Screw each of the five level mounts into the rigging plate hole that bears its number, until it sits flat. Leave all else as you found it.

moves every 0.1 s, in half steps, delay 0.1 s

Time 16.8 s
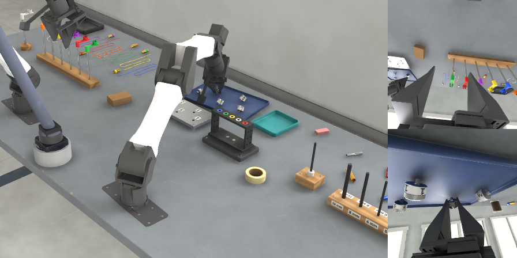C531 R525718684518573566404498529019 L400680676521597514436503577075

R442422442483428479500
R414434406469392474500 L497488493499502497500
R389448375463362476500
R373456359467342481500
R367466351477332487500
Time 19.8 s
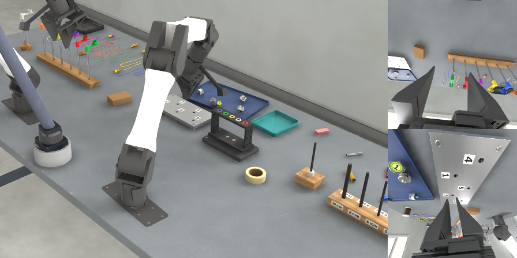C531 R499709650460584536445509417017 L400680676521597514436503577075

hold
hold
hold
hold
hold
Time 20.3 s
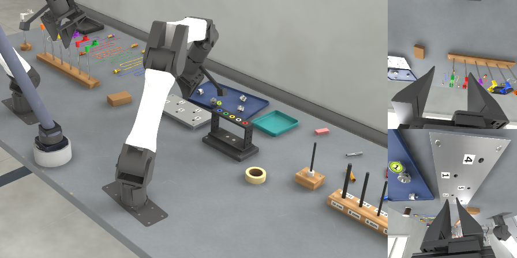C531 R499709650460584536445509417017 L400680676521597514436503577075

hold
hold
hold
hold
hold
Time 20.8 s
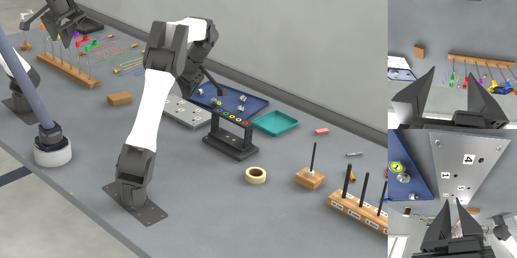C531 R499709650460584536445509417017 L400680676521597514436503577075

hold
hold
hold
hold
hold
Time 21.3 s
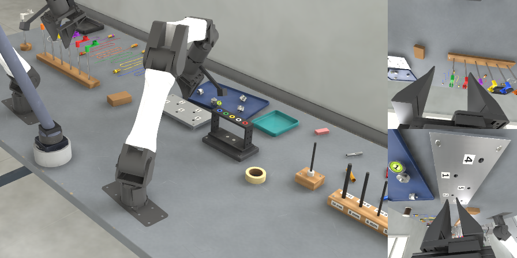C531 R499709650460584536445509417017 L400680676521597514436503577075

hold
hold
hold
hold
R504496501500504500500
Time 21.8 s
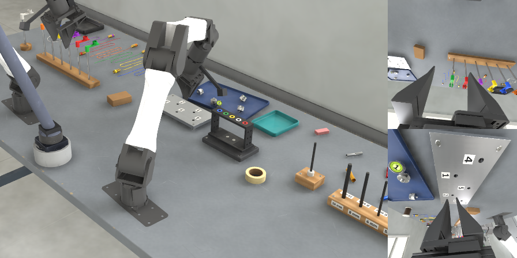C531 R499709650460584536445509417017 L400680676521597514436503577075

R526496505502522501500
R579490515510570507500
R646478526523626520500
R691460527535660531500
R684436531543650529500
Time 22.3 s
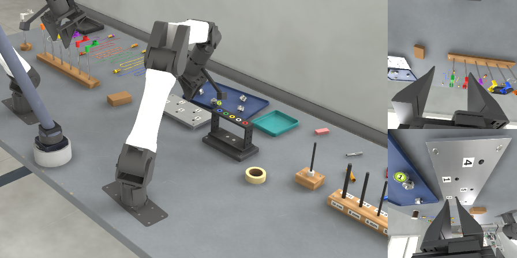C531 R504711650464583542431506428017 L400680676521597514436503577075

R633420538542610516500
R569422544
hold
R507454526517516499500
R498476513510510499525
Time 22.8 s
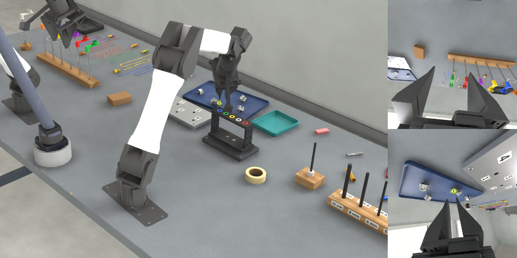C531 R528707653490572568401501484017 L400680676521597514436503577075

R490512508501504503500
R482546505494500506500
R478558507492498509500
R477568506489498509500
R479570506
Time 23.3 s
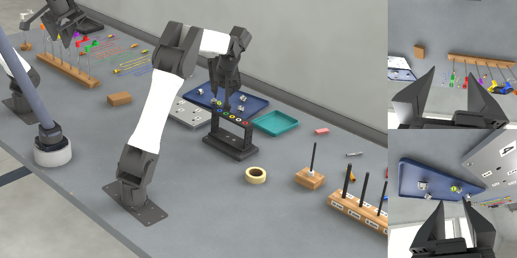C531 R527708654490571569401499487042 L400680676521597514436503577075

R483562503
R488544504494500506500
R491532503
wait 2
R496536517501494498500
R498542528506490492500
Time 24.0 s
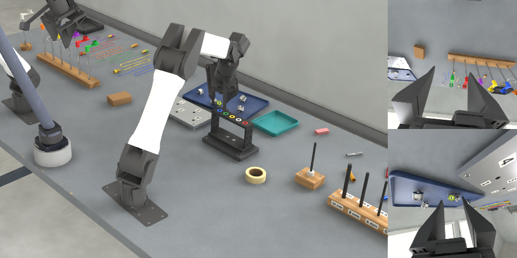C531 R525714654488573567401496486042 L400680676521597514436503577075

R497548534507486490500
R494552534
R491550528503488492500
R491544521
R494536516
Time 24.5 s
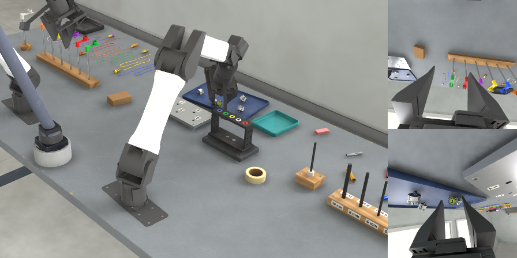C531 R525717658488572568402500482042 L400680676521597514436503577075

hold
hold
R496530507
R496528507498496499472
hold
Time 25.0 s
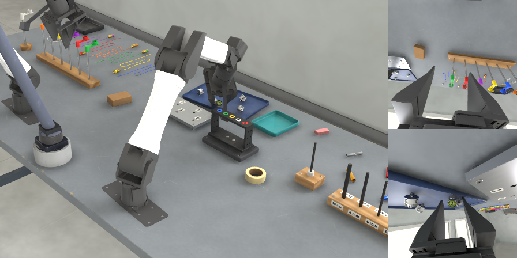C531 R525718659487572569402501481042 L400680676521597514436503577075

hold
R496528507498496499492
R496522507
R498486511506496494500
R500448514513496492500
R500438514514496490500
R501432510512494486500
R501424498507486476500
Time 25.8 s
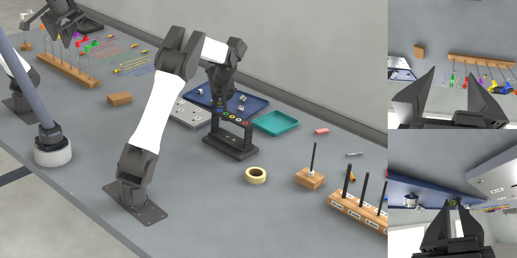C531 R525718659488571569402502481019 L400680676521597514436503577075

R498420484497474462500
R487426465482450445500
R473436451466426429500
R460442444455402420500
R450452438447384417500
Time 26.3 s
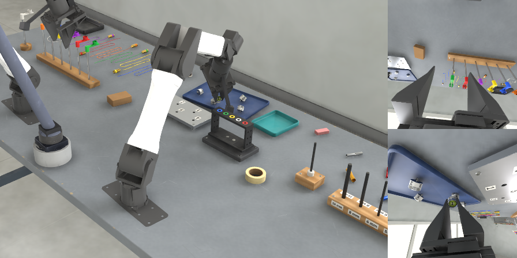C531 R524712656490576564408516465019 L400680676521597514436503577075

R444476429440368424500
R443498423433360431500
R450500428435360442500
R455498438441370451500
R466500458452394463500
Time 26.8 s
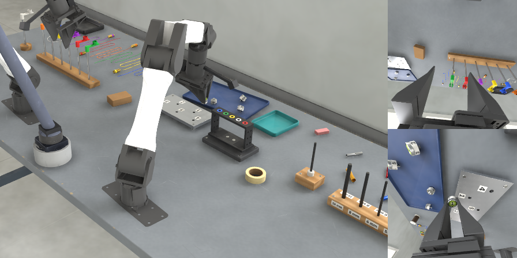C531 R512711648492595530463525411019 L400680676521597514436503577075

R476508472463422476500
R487512484
R497516491
R502518494487486494500
hold
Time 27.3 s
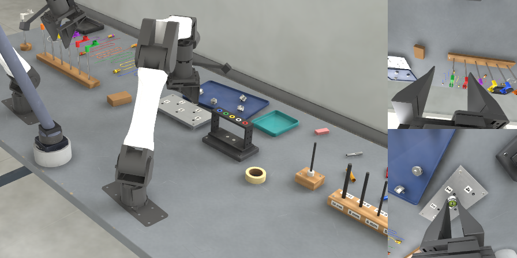C531 R506710644497599510509510401019 L400680676521597514436503577075

hold
hold
R492510504496494502500
R484510506497492508500
R481514507
R481520507496492509500
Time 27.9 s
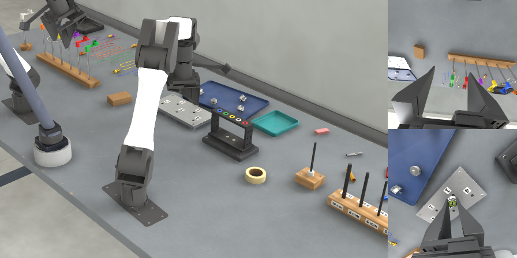C531 R506711643497600508511509401019 L400680676521597514436503577075

R482528505494494508500
R483536503492494509500
R486538500490494508500
R487536501
R487534501491496506500
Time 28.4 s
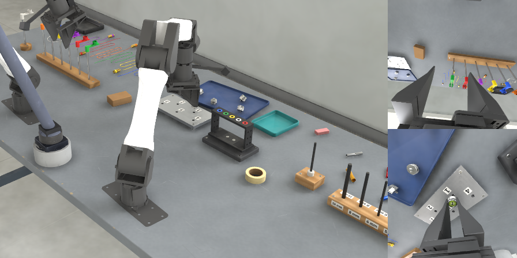C531 R505714643495600507512507401019 L400680676521597514436503577075

R488532499491496506500
R486540496488496507500
R485544490487496508500
R486540488488496507500
hold
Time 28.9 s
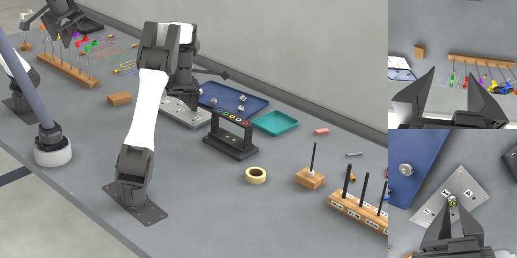C531 R505717643494600504512505401019 L400680676521597514436503577075

hold
R487532491493542507500
R484524492494588508500
R478522486489632509500
R476522479483660511500
R482520476482676509500
R492520476482686505500
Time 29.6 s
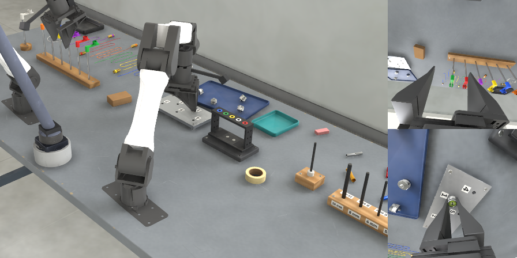C531 R505717643494600506472504404019 L400680676521597514436503577075

R493520481484690506500
R490520486485690504500
R487520494488690507500
R487520501491690506500
R492516509496690507500
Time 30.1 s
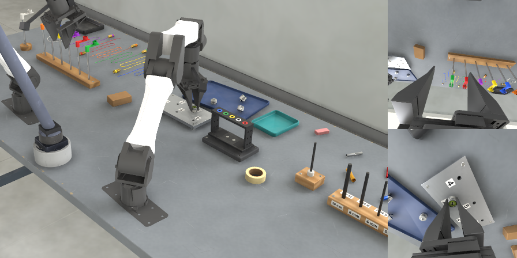C531 R505717643497600508404499473019 L400680676521597514436503577075

R496512517499692509500
R501500524504692508500
R505488532509692508500
R508486532511692509500
R512484532512692508500
